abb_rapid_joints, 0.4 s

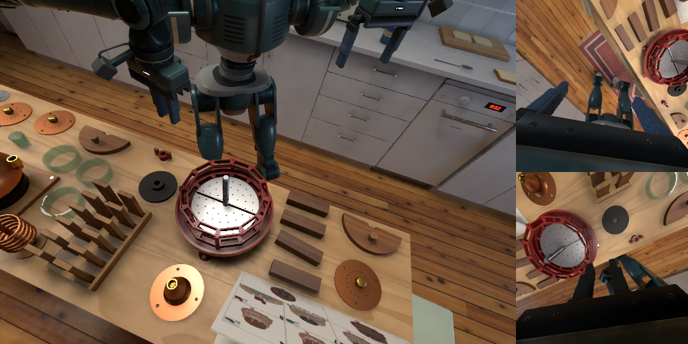R joints 130 67 -113 124 -69 93 -72, 348 -271 295, 0 0 -100, -80 -60 0, 26. L joints 134 40 -103 104 -54 97 -117, 386 158 406, 0 0 -100, 0 -100 0, 110. Torso joints 420. Base. Camera 784 -262 653, -53 28 -80, 33 94 11
T_ROB_R: MoveAbsJ [130.3,66.6,-113.4,124.4,-69.5,93.0,-72.1], vmax, fine, tool0;
T_ROB_R: g_MoveTo 25.6;
T_ROB_L: MoveAbsJ [133.6,39.9,-103.4,104.1,-54.4,97.1,-117.5], vmax, fine, tool0;
T_ROB_L: g_MoveTo 110.0;
Set_torso [419.9];
Set_base [0.0,0.0,0.0];

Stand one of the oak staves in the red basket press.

T_ROB_R: MoveAbsJ [125.2,73.3,-119.7,120.4,-80.4,88.9,-52.4], vmax, fine, tool0;
T_ROB_L: MoveAbsJ [133.6,40.0,-103.5,104.2,-54.5,97.1,-117.5], vmax, fine, tool0;
Set_torso [420.7];
